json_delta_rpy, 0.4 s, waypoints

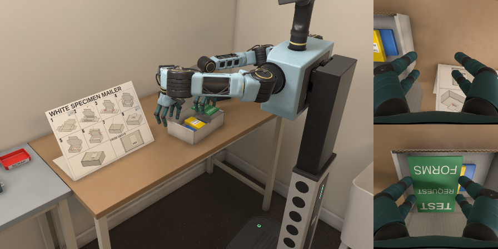R 460 0 114, -1 -1 -100, 0 100 -1, 74, tips 19 -45 131, 19 45 132, -19 45 132, -19 -46 131. L 484 249 152, -1 0 -100, 1 100 0, 61, tips 18 39 131, 19 -38 131, -19 -38 131, -19 38 131. Base. Camera -428 1284 991, 52 -67 -53, -78 -62 1

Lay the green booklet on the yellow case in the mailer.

{"right": {"position": {"x": 15.7, "y": 44.5, "z": -0.6}, "rotation": {"roll": 0.2, "pitch": -0.3, "yaw": -0.5}, "grip": 0.53, "thumb": {"thumb_x": 0.0, "thumb_y": 14.8, "thumb_z": -0.7}, "index": {"index_x": 0.0, "index_y": -24.3, "index_z": -2.3}, "middle": {"middle_x": 0.0, "middle_y": -24.2, "middle_z": -2.3}, "ring": {"ring_x": 0.0, "ring_y": 24.0, "ring_z": -1.9}}, "left": {"position": {"x": 0.0, "y": 0.4, "z": -0.1}, "rotation": {"roll": -0.1, "pitch": 0.0, "yaw": 0.0}, "thumb": {"thumb_x": 0.0, "thumb_y": -0.2, "thumb_z": 0.0}, "index": {"index_x": 0.0, "index_y": 0.3, "index_z": 0.0}, "middle": {"middle_x": 0.0, "middle_y": -0.1, "middle_z": -0.1}, "ring": {"ring_x": 0.0, "ring_y": -0.4, "ring_z": 0.0}}}
